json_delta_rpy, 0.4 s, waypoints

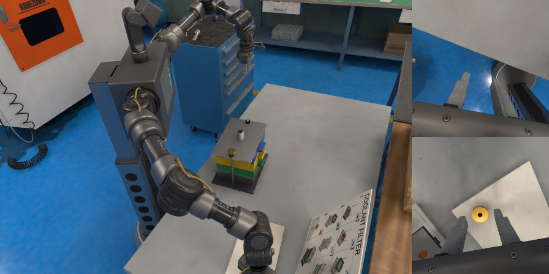R 442 -671 48, -1 0 -100, -76 65 0, 45. L 499 360 277, 0 0 -100, -35 -94 0, 35. Base. Camera 379 -1093 1041, -8 76 -64, 100 2 -9

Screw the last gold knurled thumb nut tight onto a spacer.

{"right": {"position": {"x": -0.5, "y": 0.1, "z": -25.1}, "rotation": {"roll": -0.1, "pitch": -0.2, "yaw": 0.0}}, "left": {"position": {"x": -0.5, "y": 0.2, "z": 0.2}}}
